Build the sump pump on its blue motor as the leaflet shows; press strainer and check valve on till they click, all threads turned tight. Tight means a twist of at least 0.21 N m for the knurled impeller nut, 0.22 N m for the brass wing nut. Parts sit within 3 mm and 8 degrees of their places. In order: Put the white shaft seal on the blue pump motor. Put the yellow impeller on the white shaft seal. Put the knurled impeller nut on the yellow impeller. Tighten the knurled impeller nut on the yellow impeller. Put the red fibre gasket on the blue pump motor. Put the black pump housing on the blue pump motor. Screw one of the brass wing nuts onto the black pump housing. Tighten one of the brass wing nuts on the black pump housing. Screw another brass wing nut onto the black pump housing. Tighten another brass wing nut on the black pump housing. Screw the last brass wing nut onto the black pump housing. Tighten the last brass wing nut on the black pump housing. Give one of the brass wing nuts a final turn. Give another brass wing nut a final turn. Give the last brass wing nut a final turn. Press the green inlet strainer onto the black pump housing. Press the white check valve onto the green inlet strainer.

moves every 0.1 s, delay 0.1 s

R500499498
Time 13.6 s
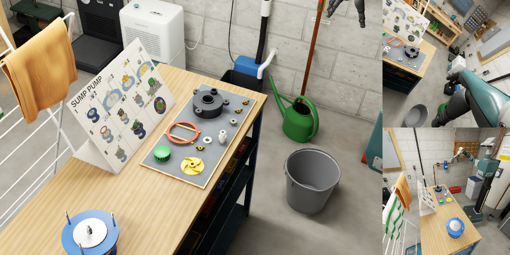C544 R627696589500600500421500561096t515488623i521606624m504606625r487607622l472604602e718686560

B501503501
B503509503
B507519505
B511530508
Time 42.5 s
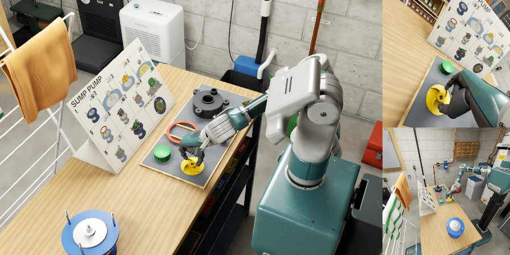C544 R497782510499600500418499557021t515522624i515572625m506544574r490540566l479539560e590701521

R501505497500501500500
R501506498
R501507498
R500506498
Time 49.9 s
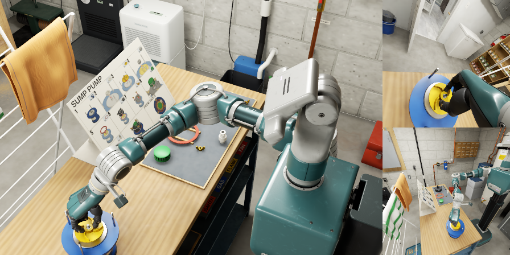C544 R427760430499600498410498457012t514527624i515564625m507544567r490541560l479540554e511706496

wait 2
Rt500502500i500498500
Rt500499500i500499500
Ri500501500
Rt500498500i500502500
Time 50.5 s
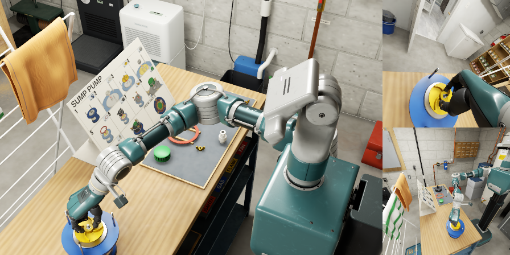C544 R427760430499600498410498457013t514527624i515565625m507544567r490541560l479540554e511706496

Rt500497500i500502500
Rt500496500i500503500
Rt500494500i500504500
Rt500494500i500505500
hold
Rt500497500
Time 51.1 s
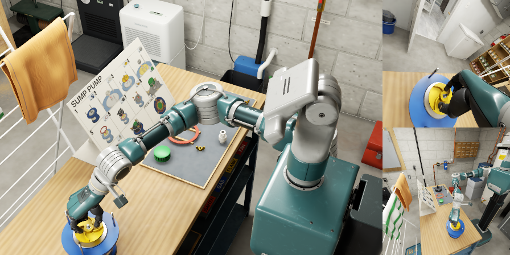C544 R427760430499600498410498457020t514522624i515569625m507544567r490541560l479540554e511706496

R501498498
R501493498
R500485498t501501500m499499507r500499506l500499505
R500476498t501505500i500496500m499499506e497485501
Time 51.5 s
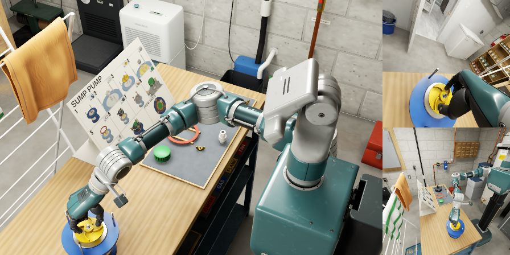C544 R427759430499600498410498457023t514519624i515571625m507544568r490541560l479540555e511706496

R500470498501500500500t501503500i500499500m500500505
R501468498502500499500t500503500i500497500
R501472498t499500500i500502500
R501480498t500499500
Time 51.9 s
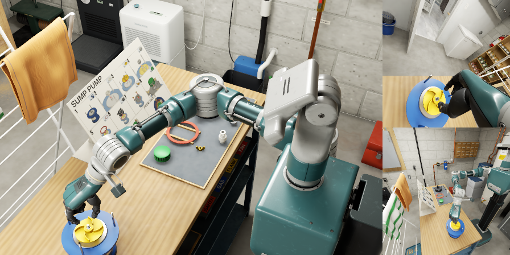C544 R427747430499600500410499457018t515523624i515569625m507544574r490540566l478539559e510699496

R500488499t500499500
hold
hold
hold
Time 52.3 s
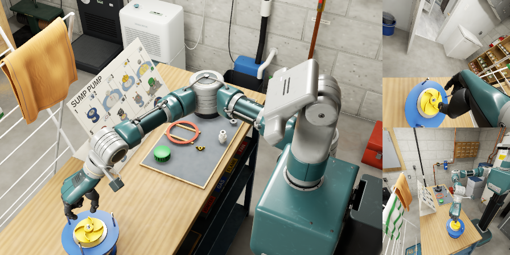C544 R427743430499600500410499457020t515522624i515571625m507544574r490540566l478539559e509696496

hold
R501500498
hold
R501500498
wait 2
Rt500499500i500501500m499500501
Rt500492502i501506501m499500509
Rt500482502i503520502m498511533
Rt500473500i505524501m499541547
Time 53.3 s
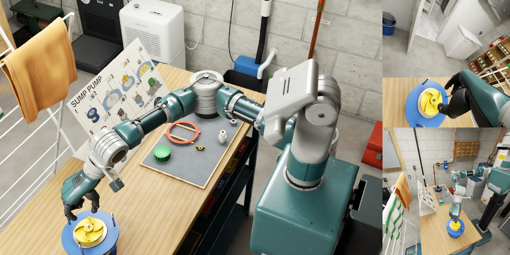C544 R427743429499600500410499457027t515517626i516576626m506543581r490540566l478539559e509697496

Rt501478498i506524498m500555538
Rt501485497i505515497m502543516
Rt500491498i503509498m502520502
Rm501512499
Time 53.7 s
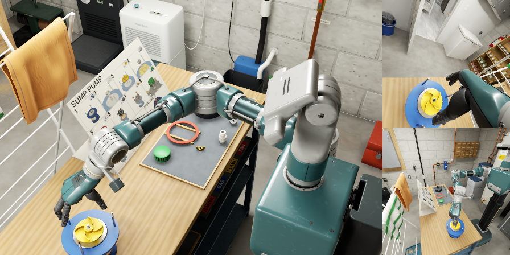C544 R427743429499600500410499457094t515492624i523604625m506597626r490540566l478539559e509697496

hold
R502500500t500504501i501496501m500496500
R506500504500499500500t500509502i500491501m500488500
R512500512t500514501i500490500m500488500
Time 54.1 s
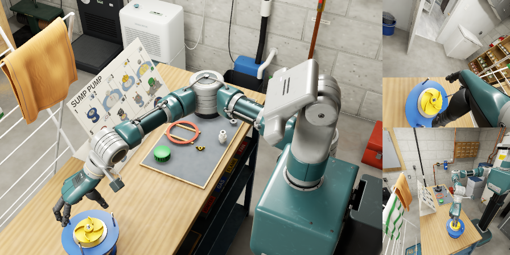C544 R427743430499600500410499457095t515490624i524600626m506600625r490541566l478539559e509697496

R520500523500498500500t500513500i500493499m500488500
R528500533500496500500t500510500i500492499m500488500e532499528
R536501542500495500500t500510500i500489500m500488500
R541501547500495500500t500512500i500489500m500488500
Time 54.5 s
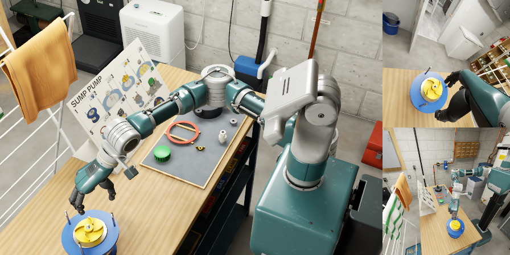C544 R436744440499600500412499453065t515506625i523589625m506584625r490541566l478539559e518697504

R543504549500495499500t500510500i500489500m500495500
R542506549500495499500t500508500i500495500m500496500
R542509549501494499500t500502500i500495500e555500522
R542510549501494500500t500498500i500499500m500499500
